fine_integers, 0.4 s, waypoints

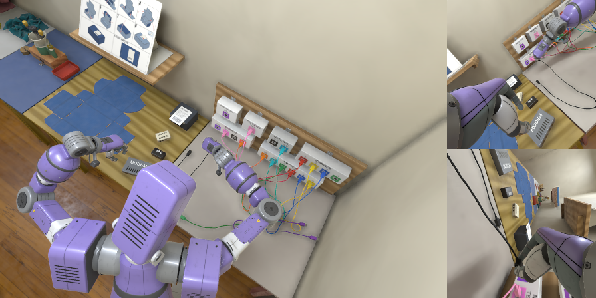R 668 -158 120, 66 -22 -72, 34 94 2, 4, tips 15 34 124, 16 59 125, 7 45 63, -10 43 56. L 459 220 264, 0 -1 -100, -82 57 -1, 15, tips 15 -25 124, 15 -68 125, 6 -43 75, -10 -40 67. Base. Camera -22 -173 1251, 51 -3 -86, 11 -99 10
66765,-15829,11954,4165,23398,-1459,362,1486,3381,12396,1613,5948,12510,682,4539,6281,-1011,4310,5598,45859,21951,26397,14500,-27841,122,1539,1495,-2526,12441,1508,-6802,12534,616,-4328,7455,-995,-4007,6653,0,0,0

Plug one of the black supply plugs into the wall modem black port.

70169,-23489,11454,4795,23256,-1486,0,1689,4480,12095,1713,4948,12210,677,4539,6267,-1010,4325,5648,45864,21909,26367,14505,-27842,107,1574,1532,-2495,12466,1559,-6833,12581,600,-4334,7452,-1009,-4063,6562,27,-9,0
